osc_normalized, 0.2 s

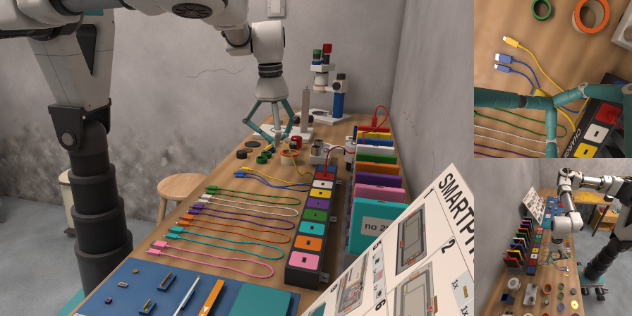R 486 125 83, 7 6 -100, 98 -19 6, 0, tips 0 -5 164, 6 1 167, -8 2 167. Base. Camera 611 -766 409, -23 90 -36, 97 25 -1

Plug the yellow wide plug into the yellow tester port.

[0.162, -0.138, 0.029, -0.008, -0.226, 0.000, 1.00, 0.000, 0.000, 0.000, 0.000, 0.000, 0.000, 0.000, 0.000, 0.000, 0.000, 0.000, 0.000]
